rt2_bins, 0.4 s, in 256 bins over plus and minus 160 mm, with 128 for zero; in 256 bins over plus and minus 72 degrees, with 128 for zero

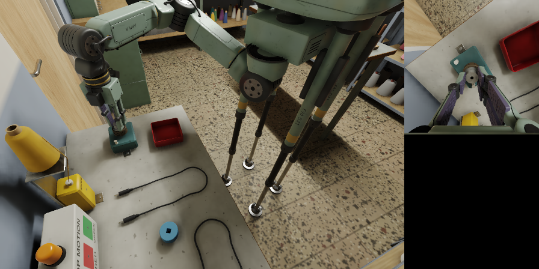R 670 -200 94, 0 0 -100, -64 76 -1, 24. Base. Camera 751 319 530, -43 -51 -74, -77 64 1

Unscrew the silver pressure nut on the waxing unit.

0 128 128 128 128 128 169 228 128 128 128
